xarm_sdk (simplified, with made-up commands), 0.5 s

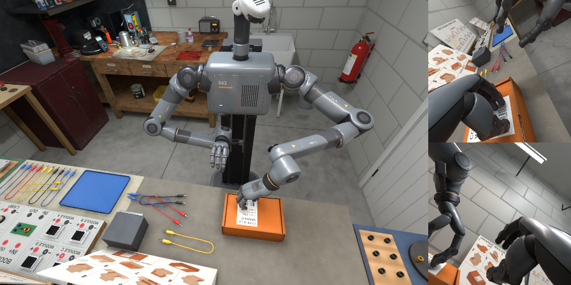R 382 -48 165, 91 2 -41, 41 -5 91, 47, tips 17 15 124, 26 78 125, 6 78 125, -15 79 121. L 476 70 92, 0 -3 -100, -27 96 -3, 26, tips 16 -26 123, 25 -68 124, 6 -68 124, -14 -68 121. Base. Camera 907 23 831, -70 -13 -70, -14 99 -4
right.set_servo_cartesian([381.5, -47.6, 164.5, 114.4, -2.8, 89.8])
right.set_gripper_position(412)
right.move_thumb(16.7, 15.3, 123.8)
right.move_index(26.4, 78.3, 124.7)
right.move_middle(5.6, 78.3, 124.7)
right.move_ring(-15.4, 78.7, 120.8)
left.set_servo_cartesian([475.7, 70.3, 91.6, -178.5, -0.5, -164.4])
left.set_gripper_position(228)
left.move_thumb(16.4, -25.7, 123.0)
left.move_index(25.4, -67.8, 124.4)
left.move_middle(5.6, -68.2, 124.4)
left.move_ring(-14.5, -68.2, 120.8)
base.move(0.0, 0.0, 0.0)

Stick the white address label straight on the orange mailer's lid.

right.set_servo_cartesian([382.1, -47.8, 164.8, 114.4, -2.8, 89.8])
right.set_gripper_position(413)
right.move_thumb(16.8, 15.2, 123.8)
right.move_index(26.9, 78.5, 124.8)
right.move_middle(5.6, 78.5, 124.6)
right.move_ring(-15.9, 79.0, 120.9)
left.set_servo_cartesian([471.8, 109.5, 143.9, -173.7, -0.4, -164.4])
left.set_gripper_position(307)
left.move_thumb(16.5, -20.8, 123.1)
left.move_index(25.6, -72.8, 124.5)
left.move_middle(5.6, -73.3, 124.5)
left.move_ring(-14.7, -73.3, 120.8)
